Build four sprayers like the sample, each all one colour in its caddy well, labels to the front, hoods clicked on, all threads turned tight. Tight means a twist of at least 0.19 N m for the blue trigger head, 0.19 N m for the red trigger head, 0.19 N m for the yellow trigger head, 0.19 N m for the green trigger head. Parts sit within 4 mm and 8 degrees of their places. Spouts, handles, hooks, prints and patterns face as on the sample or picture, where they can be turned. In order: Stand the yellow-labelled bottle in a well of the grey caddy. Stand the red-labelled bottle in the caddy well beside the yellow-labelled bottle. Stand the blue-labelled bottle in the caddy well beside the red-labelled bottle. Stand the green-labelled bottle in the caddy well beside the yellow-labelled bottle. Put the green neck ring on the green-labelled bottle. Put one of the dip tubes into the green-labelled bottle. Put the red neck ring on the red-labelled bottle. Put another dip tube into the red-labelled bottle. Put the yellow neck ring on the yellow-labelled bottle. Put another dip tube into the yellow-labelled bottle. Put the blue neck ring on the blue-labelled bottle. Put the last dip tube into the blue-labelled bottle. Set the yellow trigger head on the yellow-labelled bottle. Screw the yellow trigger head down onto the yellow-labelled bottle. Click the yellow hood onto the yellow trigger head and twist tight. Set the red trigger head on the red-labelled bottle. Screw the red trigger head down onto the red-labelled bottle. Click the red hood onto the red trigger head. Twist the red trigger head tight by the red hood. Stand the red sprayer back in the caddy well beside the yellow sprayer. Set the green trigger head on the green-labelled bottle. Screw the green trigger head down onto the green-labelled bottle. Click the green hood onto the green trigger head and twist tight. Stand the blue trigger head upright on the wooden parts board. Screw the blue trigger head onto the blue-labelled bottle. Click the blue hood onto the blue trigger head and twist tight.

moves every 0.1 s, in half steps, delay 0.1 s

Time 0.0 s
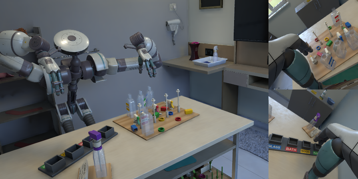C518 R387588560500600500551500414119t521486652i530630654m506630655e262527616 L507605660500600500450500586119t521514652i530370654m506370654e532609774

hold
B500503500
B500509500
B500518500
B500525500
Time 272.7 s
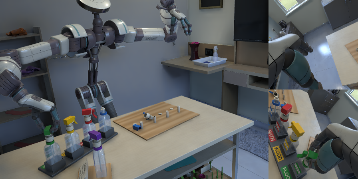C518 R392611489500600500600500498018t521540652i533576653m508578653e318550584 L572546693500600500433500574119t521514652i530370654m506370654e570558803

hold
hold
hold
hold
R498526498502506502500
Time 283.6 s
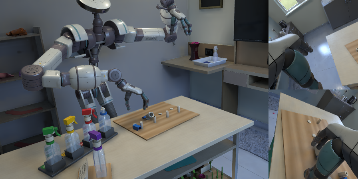C518 R487643607500600501600500500077t521510653i533606655m509606654e352575573 L572546692500600500433500574119t521514652i530370654m506370654e570559803

hold
R504496502490494500500
R508494502478488499500t500504500i500498500m500498500
R516490504466480497500t500501500i500499500m500499500
R518490504458476495500e530500495
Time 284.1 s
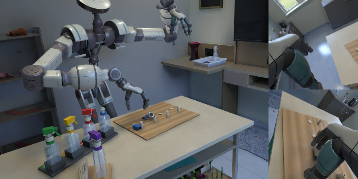C518 R488643607501600494600500504075t521510653i533606655m509606654e354575573 L572546692500600500433500574119t521514652i530370654m506370654e570559803

R522490505452472493500
R522494505448468491500
R520502505446468487500
R518506504448468483500
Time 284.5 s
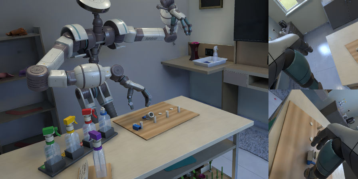C518 R492641606510592462597500524074t521511653i533605655m509605654e359576572 L572546692500600500433500574119t521514652i530370654m506370654e570558803

R516512502452470481500
R514520500458474483500
R510530500470480485500e490526512
R506532500482486490500
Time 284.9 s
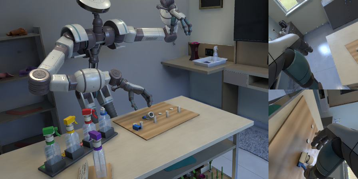C518 R497643605531572438590500544074t521511653i533605655m509605654e358582574 L572546692500600500433500574119t521514652i530370654m506370654e570559803

R502522500490494494500
R502508498496498498500
R500500500
hold
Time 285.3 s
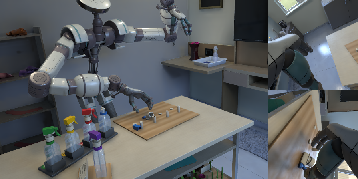C518 R498647605538564434587500550074t521511653i533605655m509605654e357586576 L572546692500600500433500574119t521514652i530370654m506370654e570559803

hold
hold
R508512486
R515522474500502500500
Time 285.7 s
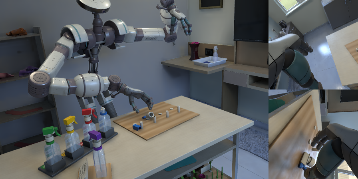C518 R498647605538565434587500550074t521511653i533605655m509605654e357585576 L572546692500600500433500574119t521514652i530370654m506370654e570559803

R517526470
R515524474
R513520478
R510514484
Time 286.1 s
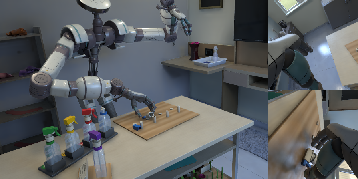C518 R501652599537565434587500549074t521511653i533605655m509605654e359587576 L572546692500600500433500574119t521514652i530370654m506370654e570559803

R506508490
R502506496
hold
hold
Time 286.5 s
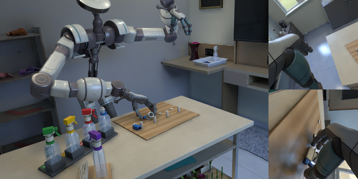C518 R502654597538565434587500549074t521511653i533605655m509605654e359588576 L572546692500600500433500574119t521514652i530370654m506370654e570559803

Rt500501500i500498500m500498500
Rt500505500i500495500m500495500
hold
Rt500505500i500495500m500495500
Rt500504500i501495500m500495500
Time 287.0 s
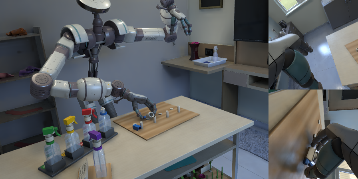C518 R502654597538565434587500549066t522515653i533601655m509601655e359588576 L572546692500600500433500574119t521514652i530370654m506370654e570559803

Rt500504500i501495500m500495500
Rt500504500i500495500m500495500
Rt500504500i500495500m500495500
Rt500504500i500495500m500495500
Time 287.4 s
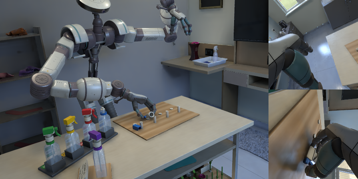C518 R502654597538565434587500549056t522519653i533597655m509594655e359588576 L572546692500600500433500574119t521514652i530370654m506370654e570559803

Rt500499500i500495500m501500500
Ri500495500m500501500
Rt500505499i500498499m500497499
Rt501515498i500495499m500492498
Rt501523496i500491498m500489497
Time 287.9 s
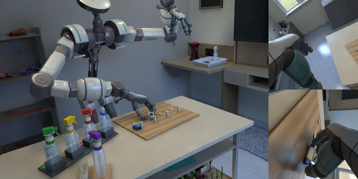C518 R502654597538565434587500549054t522519653i533594655m509593655e359588576 L572546692500600500433500574119t521514652i530370654m506370654e570559803

Rt501524496i499488498m499488497
Ri499488498m499486496
Ri499488498
Rt501523495
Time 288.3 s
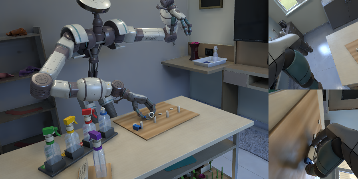C518 R502654597538565434587500549050t522523653i533593654m509592654e359588576 L572546692500600500433500574119t521514652i530370654m506370654e570559803

hold
R500500498
R500492498
R500482500
